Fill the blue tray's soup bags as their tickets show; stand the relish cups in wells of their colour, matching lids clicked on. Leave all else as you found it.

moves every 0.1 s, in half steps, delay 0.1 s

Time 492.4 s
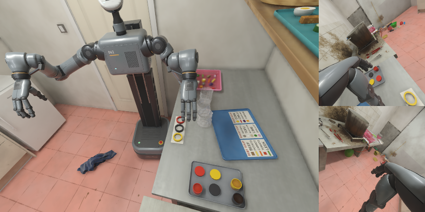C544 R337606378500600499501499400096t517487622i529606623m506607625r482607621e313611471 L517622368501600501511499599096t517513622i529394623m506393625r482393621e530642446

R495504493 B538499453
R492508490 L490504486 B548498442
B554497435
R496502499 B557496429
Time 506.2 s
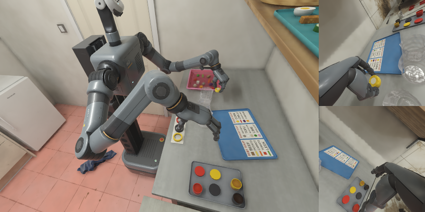C544 R520606326500600500598500483096t517487622i529606623m506607625r482607621e424611319 L581661441499600500441500581017t516477624i525433625m506455563r486458557e498644507

L438498388500502498500
L427494394
L416492402498502500500t503491498
L413498416498504500500e491508482
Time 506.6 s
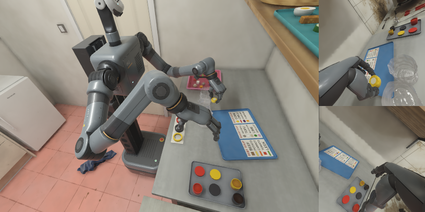C544 R520606326500600500598500483096t517487622i529606623m506607625r482607621e424611319 L567660417500600500441500581017t516477624i525433625m506455563r486458557e497646496

L425514432e495504495
L447534452e494504501
L472556475e485508505
L491568494
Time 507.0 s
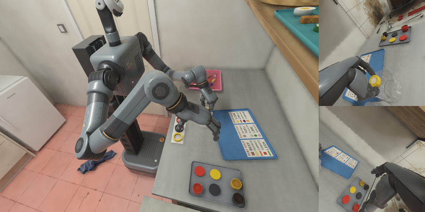C544 R520606326500600500598500483096t517487622i529606623m506607625r482607621e424611319 L552664403500600500443500582017t517477624i525433625m506455563r486458557e495647493

L498562502
L502546502500500500500t501495499i499505499
L500526500t500499500i500501500
L500508500t500501500i500499500
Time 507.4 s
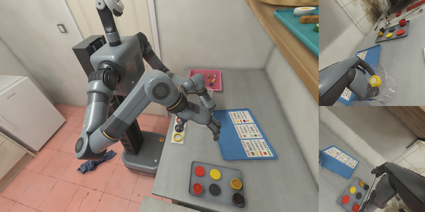C544 R520606326500600500598500483096t517487622i529606623m506607625r482607621e424611319 L552676403500600500443500582017t517477624i525432625m506455563r486458557e491649495

Lt500501500i500499500
Lt500502500i500498500
Lt500503500i500498500
Lt500504500i500495500m500501503r500501503
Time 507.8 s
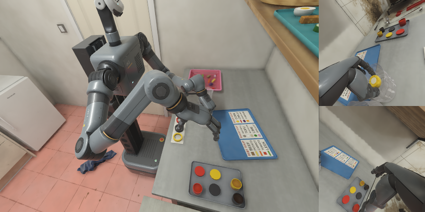C544 R520606326500600500598500483096t517487622i529606623m506607625r482607621e424611319 L552677403500600500443500582020t517479624i526430625m506455563r486458557e491650495

Lt500502500m500500506r500501505
Lm500500506r500501505
Lm500500506r500501506
Lm500500505r500501505
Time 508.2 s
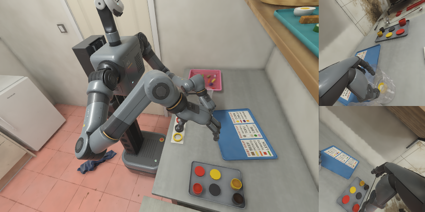C544 R520606326500600500598500483096t517487622i529606623m506607625r482607621e424611319 L552677403500600500443500582025t517482624i526426626m506455569r487459562e491650495

L500486500m500501504
L500460500r500500502
L506434513m500500502
L513422539m500500501
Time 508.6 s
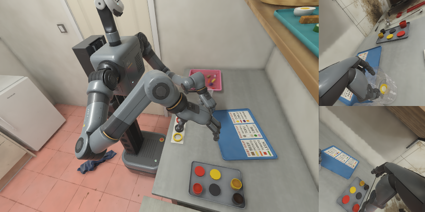C544 R520606326500600500598500483096t517487622i529606623m506607625r482607621e424611319 L552671404500600500443500582024t517482624i526426626m506456574r487460566e492649495

L526438570t500501500i500498499
L540472598500502500500
L547496616
L548504622t500501500
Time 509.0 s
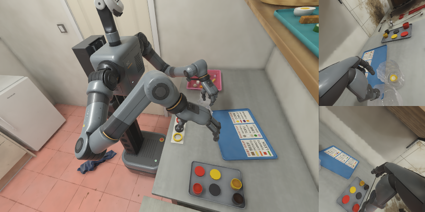C544 R520606326500600500598500483096t517487622i529606623m506607625r482607621e424611319 L559661420501600500443501582026t517482624i526424625m506456575r487460566e494647502

L546502620
L546502620502502502500
L546502618
L548504620e492486547
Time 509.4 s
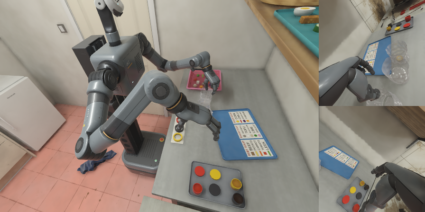C544 R520606326500600500598500483096t517487622i529606623m506607625r482607621e424611319 L567661443500600500444500583027t517483624i526424625m506456575r487460566e492645517

L548504620500500500500
L546506620500502500500
L544512617
L545526615
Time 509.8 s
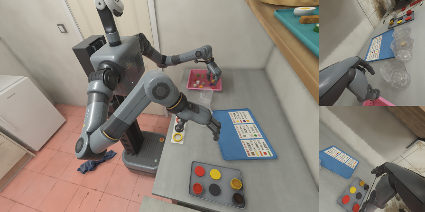C544 R520606326500600500598500483096t517487622i529606623m506607625r482607621e424612319 L579663472500600500445500584027t517483624i526424625m506456575r487460566e491641527

L543538611
L543546605
L535544587500502498500
L523532563
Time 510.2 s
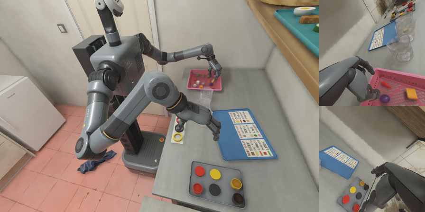C544 R520606326500600500598500483096t517487622i529606623m506607625r482607621e424612319 L587670494500600500445500584027t517483624i526424625m506456575r487460566e492637532

L513518539
L505506515
hold
hold
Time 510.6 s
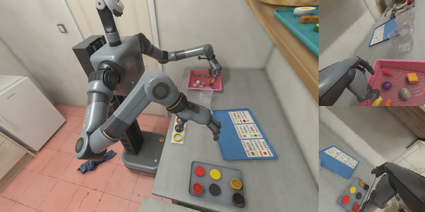C544 R520606326500600500598500483096t517487622i529606623m506607625r482607621e424612319 L591675503500600500446500584027t517483624i526424625m506456575r487460566e493635533

hold
hold
L492524497
L487546492500498502500
L487558492
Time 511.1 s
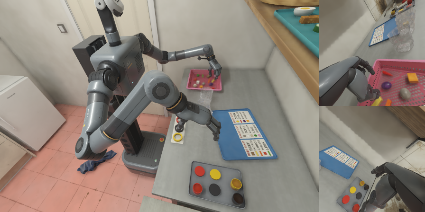C544 R520606326500600500598500483096t517487622i529606623m506607625r482607621e424611319 L590677503501600500446500584027t517483624i526424625m506456575r487460566e492636533

L492556497
L496552499
L498540500
L500522500
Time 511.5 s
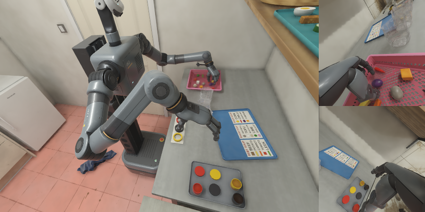C544 R520606326500600500598500483096t517487622i529606623m506607625r482607621e424611319 L588689501499600500445500584027t517483624i526424625m506456575r487460566e490639531

hold
hold
Lt500497500i500502500
Lt500491500i499507500
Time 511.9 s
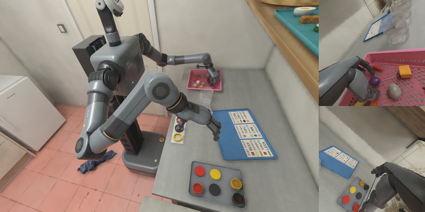C544 R520606326500600500598500483096t517487622i529606623m506607625r482607621e424611319 L588692501500600500445500584027t517483624i526424625m506456575r487460566e490639530

Lt500488500i499511500
Lt500488500i499511500
Lt500494500i499510500
Lt501498499i500502499m500500499
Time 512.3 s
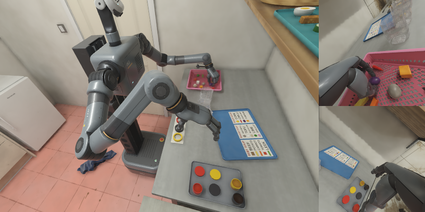C544 R520606326500600500598500483096t517487622i529606623m506607625r482607621e424611319 L588692501500600500445500584010t516472624i525434625m506456575r487460566e490639530

Lt501494498i499505498m500500497r500500497
hold
Lt501492498i499507498m500500497r500500497
Lm500500497r500500497
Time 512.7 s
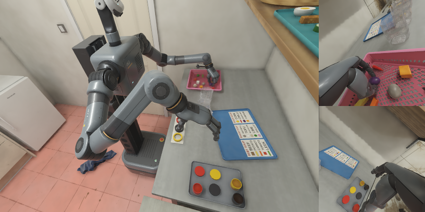C544 R520606326500600500598500483096t517487622i529606623m506607625r482607621e424612319 L588692501500600500445500584009t516471623i525435624m506456572r487460564e490639530

Lm500500497r500500497
Lm500500497r500500497
Lm500500497r500500497
L500496500
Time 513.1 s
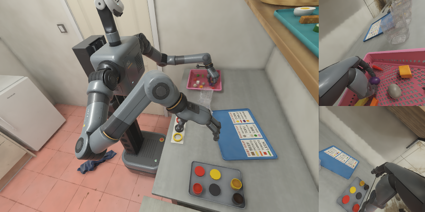C544 R520606326500600500598500483096t517487622i529606623m506607625r482607621e424611319 L588692501500600500445500584009t516471623i525435624m506456569r487460560e490639530

L500472498m500500497r500499498
L499444496
L498418477502496500500
L496406451502492500500m500499498r500499498e505498497
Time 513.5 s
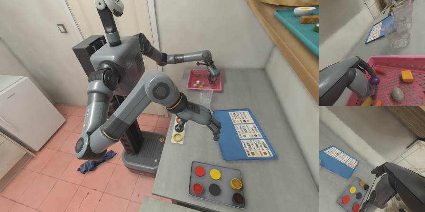C544 R520606326500600500598500483096t517487622i529606623m506607625r482607621e424611319 L588684501500600500445500583009t516471623i525435624m506456565r487459558e490638532

L494414420500488500500
L492430397500484500500
L490448383500482500500
L491460377500482500500
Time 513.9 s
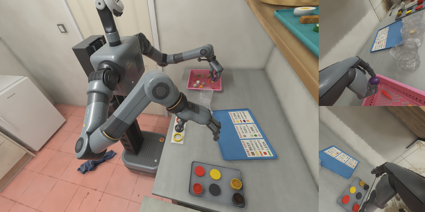C544 R520606326500600500598500483096t517487622i529606623m506607625r482607621e424611319 L587666482500600501437499577009t516471623i525435624m506455564r486458556e492639529

L489476376500482500500
L488486374498482500500
L480494373498482500500
L473498374500482498500
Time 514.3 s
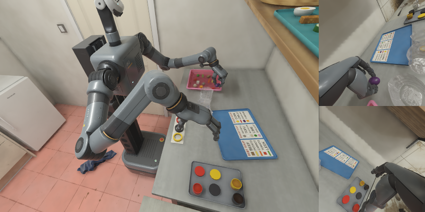C544 R520606326500600500598500483096t517487622i529606623m506607625r482607621e424611319 L584661455500600500427499568009t516471623i525435624m506455564r486458556e496642518

L463500378500482498500
L454500382500482500500
L443500386500482500500
L431498393500482498500
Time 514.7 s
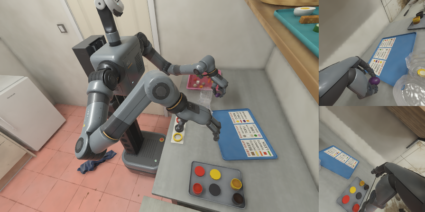C544 R520606326500600500598500483096t517487622i529606623m506607625r482607621e424611319 L576661429500600501418499557009t516471623i525435624m506455564r486458556e498645503

L420494403498484498500e490508452
L412494413498484500500e494504466
L421510431500486500500e501498482
L438528451500488500500e498500489
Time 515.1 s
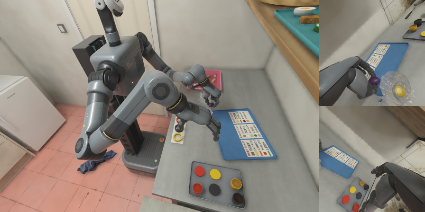C544 R520606326500600500598500483096t517487622i529606623m506607625r482607621e424611319 L558660408501600500411500546009t516471623i525435624m506455564r486458556e496647492

L466550474e488508500
L487566492e483512507
L498566502500500502500e484510511
L502552502t502495499i500505499
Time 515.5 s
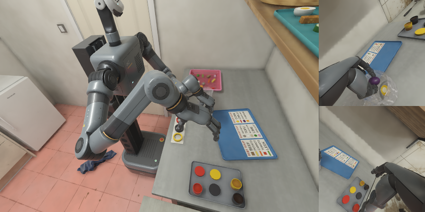C544 R520606326500600500598500483096t517487622i529606623m506607625r482607621e424611319 L552672403500600501410500543009t516471623i525435624m506455564r486458556e494648492

L500530502t501498500i500502500
L500512502t500501500i500499500
Li500499500
Lt500502500i500498500
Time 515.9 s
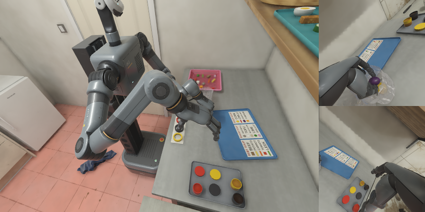C544 R520606326500600500598500483096t517487622i529606623m506607625r482607621e424611319 L552677403500600500410500543011t516472623i525434625m506455564r486458556e492649493

Lt500502500i500498500
Lt500506500i500496500m500500502r500501502
Lm500501505r500501505
Lm500502507r500500506
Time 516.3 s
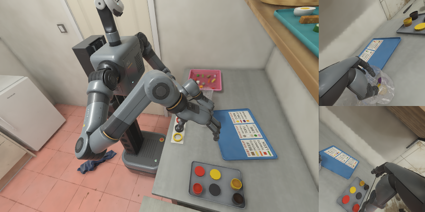C544 R520606326500600500598500483096t517487622i529606623m506607625r482607621e424611319 L552677403500600500410500543017t516476623i526430625m506455565r487458557e492649493

Li500499500m500501507r500501506
Lt501501500i500499500m500500506r500501505
L500498500r500501504
L500476500
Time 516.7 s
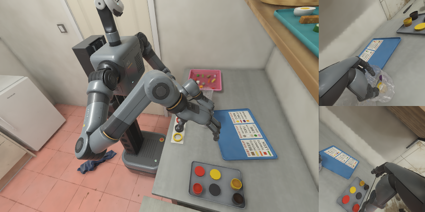C544 R520606326500600500598500483096t517487622i529606623m506607625r482607621e424611319 L552677403500600500410500543020t517478623i526428625m506457573r487460565e492649493

L500448500m500500501
L502428523500496500500
L505422552500490500500t500502500i500499500
L511446589500486500500
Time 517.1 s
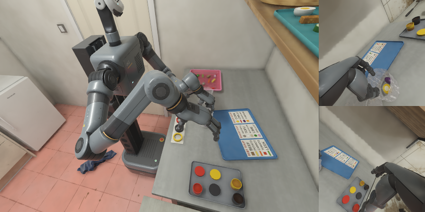C544 R520606326500600500598500483096t517487622i529606623m506607625r482607621e424611319 L552666407500600500409500541020t517479623i526428625m506456575r487460566e494648493

L516480618500482500500i500499500
L519500633502478500500e467508582
L521504634502478500500e465504581
L519504633500478500500e458502576
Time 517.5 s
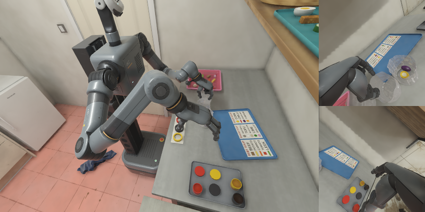C544 R520606326500600500598500483096t517487622i529606623m506607625r482607621e424611319 L556661432500600500404500527022t517480623i526427625m506456575r487460566e489649505

L518504631500478500500e453500571
L520504631500478500500
L520504631502480500500
L520508631502478500500
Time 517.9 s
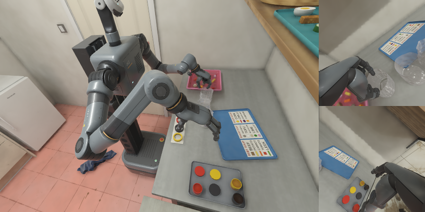C544 R520606326500600500598500483096t517487622i529606623m506607625r482607621e424611319 L560662460500600500401500511022t517480623i526427625m506456575r487460566e479649521

L520514629500476500500
L517534621500476500500
L515554610500480500500
L512556583502486500500
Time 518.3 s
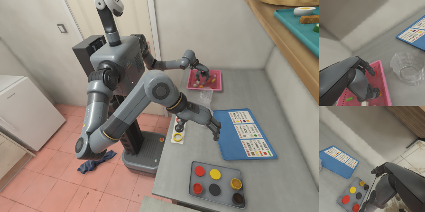C544 R520606326500600500598500483096t517487622i529606623m506607625r482607621e424611319 L564667487500600500400500495022t517480623i526427625m506456575r487460566e469648531

L508544556502490500500
L505524529500492498500
hold
hold
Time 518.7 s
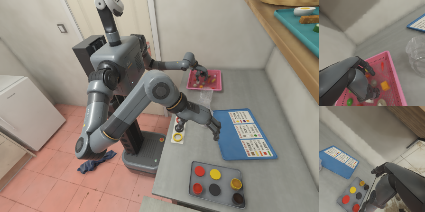C544 R520606326500600500598500483096t517487622i529606623m506607625r482607621e424611319 L565675498500600500401500488022t517480623i526427625m506456575r487460566e462647534

hold
hold
L501524494
L504548490502502502500e498502498
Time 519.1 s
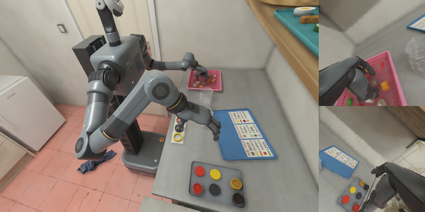C544 R520606326500600500598500483096t517487622i529606623m506607625r482607621e424611319 L565675498501600500401501488022t517480623i526427625m506456575r487460566e462647534

L503558492
L503556494
L500550498
L500540500
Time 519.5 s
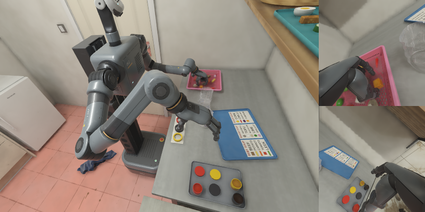C544 R520606326500600500598500483096t517487622i529606623m506607625r482607621e424611319 L566688496499600501401499488022t517480623i526427625m506456575r487460566e461648532

L500524500
hold
hold
Lt500497500i500502500
Lt500492500i499508500
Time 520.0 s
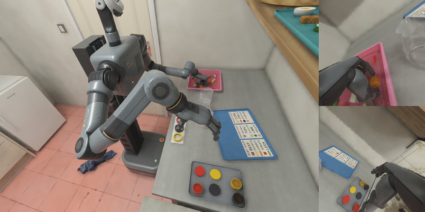C544 R520606326500600500598500483096t517487622i529606623m506607625r482607621e424611319 L566692496500600501401500488022t517480623i526427625m506456575r487460566e461649531

Lt500488500i499511500
Lt500489500i499512500
Lt500499500i500502500
Lt501498499i500505498m500500499r500500499
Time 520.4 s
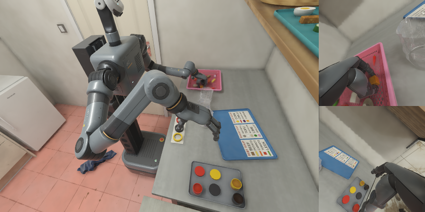C544 R520606326500600500598500483096t517487622i529606623m506607625r482607621e424611319 L566691496500600501401500488009t517471624i525436626m506456575r487460566e461649531

Lt501495498i499507497m500500497r500500497
Li500506498
Lt501492498i500507498m500500497r500500497
Lm500500497r500500497
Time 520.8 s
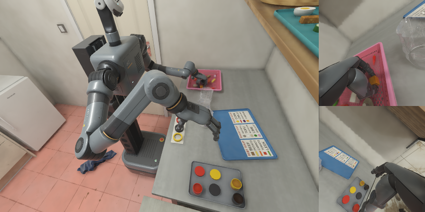C544 R520606326500600500598500483096t517487622i529606623m506607625r482607621e424611319 L566692496500600501401500488009t517472623i525437624m506456572r487460564e461649531

Lm500500497
L500496500m500500497r500500497
L500474500
L498446500m500500497r500499497
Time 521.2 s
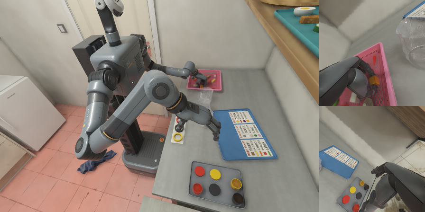C544 R520606326500600500598500483096t517487622i529606623m506607625r482607621e424611319 L566691496500600501401500488008t516471623i525437624m506456569r487460561e461649531

L492416486500504500500
L485400469500510500500t502493499m500500497r500499498
L473400447500520500500e524490512
L460416424500528500500e523492508
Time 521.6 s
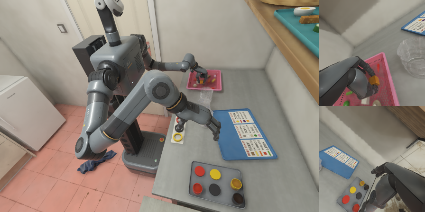C544 R520606326500600500598500483096t517487622i529606623m506607625r482607621e424611319 L564673492500600500400500494008t516471623i525437624m506456565r487458557e463648533

L451442406500530502500m500499499r500499499e521498496
L445466395500530502500e521504485
L444484391500530500500
L444494389500530500500
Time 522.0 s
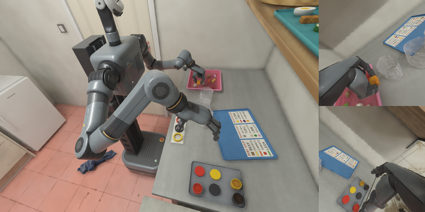C544 R520606326500600500598500483096t517487622i529606623m506607625r482607621e424611319 L553661471500600501401500516009t516471623i525437624m506455564r486458556e468647532

L447496385500530502500
L451498386500530502500
L457500385498532502500
L466500382498532500500
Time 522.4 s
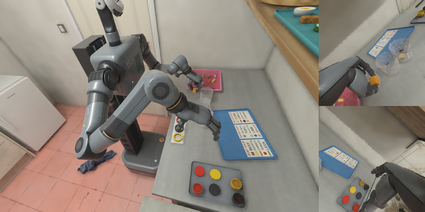C544 R520606326500600500598500483096t517487622i529606623m506607625r482607621e424611319 L542661446500600501407500538009t516471623i525437624m506455564r486457556e474650525

L488498380498530500500
L515496381500530500500
L542492386500532500500
L557494394498530502500
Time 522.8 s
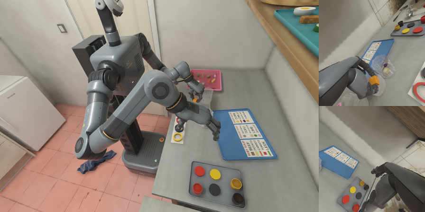C544 R520606326500600500598500483096t517487622i529606623m506607625r482607621e424611319 L541660421500600501419500558009t516471623i525437624m506455564r486457556e486650511

L553508416498524502500
L541528440498518500500
L524550470
L510564492
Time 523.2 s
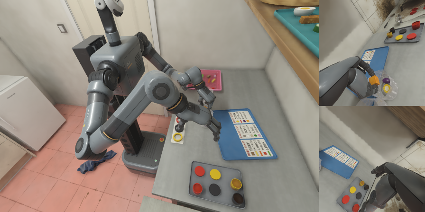C544 R520606326500600500598500483096t517487622i529606623m506607625r482607621e424611319 L551664404500600501430499571009t516471623i525437624m506455564r486457556e498645497

L504562501
L502552502498500500500t501494499i499505499
L502530502t501498500i500502500
L502512502t500501500i500499500
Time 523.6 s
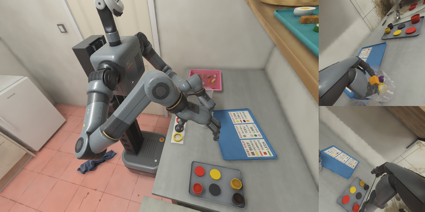C544 R520606326500600500598500483096t517487622i529606623m506607625r482607621e424611319 L552676403500600500430500571009t516471623i525436625m506455564r486457556e495647498

Lt500502500
Lt500502500i500498500
Lt500502500i500498500
Lt500505500i500495500m500500502r500501502
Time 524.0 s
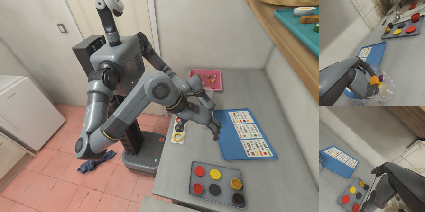C544 R520606326500600500598500483096t517487622i529606623m506607625r482607621e424611319 L552676403500600500430500571012t516473624i525435625m506455564r486457556e494647498

Lm500501505r500501505
Li500496500m500500506r500501505
Lm500500506r500501506
L500494500m500500506r500501505
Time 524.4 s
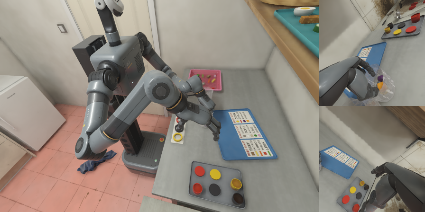C544 R520606326500600500598500483096t517487622i529606623m506607625r482607621e424611319 L552676403500600500430500571018t516478624i526430625m506456568r487459560e494647498

L500472500r500501504e512492502
L501448504t501501500m500500503r500500503
L505430515500502500500
L515428533500508500500t501496500i500503500r500500501
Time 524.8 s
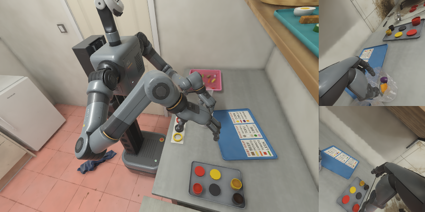C544 R520606326500600500598500483096t517487622i529606623m506607625r482607621e424611319 L552669404500600500430500571019t517478624i526429625m506456574r487460566e496646499

L529454564500520500500
L543484591500530502500t500492499i499507499m500500497r500500497
L550500606500534502500t499500500i500501500m500501500r500500499
L552502611500534502500t500496499i500504499m500500499
